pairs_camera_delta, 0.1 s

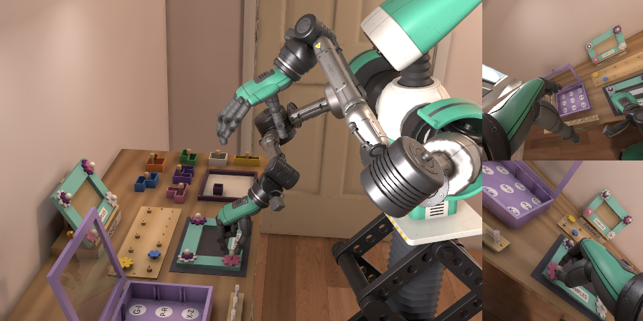R -22 209 1415, -5 91 40, -100 -3 -6, 2, tips 15 35 124, 16 58 125, 7 45 62, -10 43 56, -22 41 51. L 23 -51 1164, -3 91 41, 99 -4 15, 96, tips 15 12 123, 21 -106 124, 4 -106 125, -13 -107 122, -28 -104 102. Camera 1617, 2 -91 -41

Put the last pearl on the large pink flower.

R: position x=+0 y=+4 z=+1 grip=-2 thumb thumb_x=+1 thumb_y=+14 thumb_z=-5 index index_x=+2 index_y=-12 index_z=-4 middle middle_x=+0 middle_y=+0 middle_z=+0 ring ring_x=+0 ring_y=+0 ring_z=+0 little little_x=+1 little_y=+0 little_z=+0 | L: position x=+0 y=+0 z=+0
